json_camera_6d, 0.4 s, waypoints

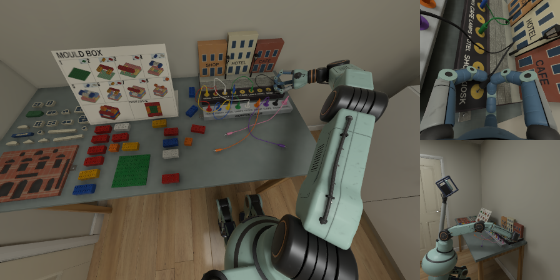R 338 -297 744, -81 -2 59, 22 -94 27, 5, tips 0 -14 132, 6 6 130, -6 7 130. Base. Camera 552, 0 -50 -87
{"arm": {"position": [0.338, -0.297, 0.744], "rotation": [-0.544, -0.343, -0.766, 0.217, -0.939, 0.267], "gripper": 0.005, "thumb": [0.000, -0.014, 0.132], "index": [0.006, 0.006, 0.130], "middle": [-0.006, 0.007, 0.130]}, "base": [0.000, 0.000, 0.000]}

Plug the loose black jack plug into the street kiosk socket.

{"arm": {"position": [0.340, -0.295, 0.747], "rotation": [-0.544, -0.343, -0.766, 0.217, -0.939, 0.267], "gripper": 0.000, "thumb": [0.000, -0.002, 0.125], "index": [-0.002, -0.004, 0.120], "middle": [0.001, -0.006, 0.120]}, "base": [0.000, 0.000, 0.000]}
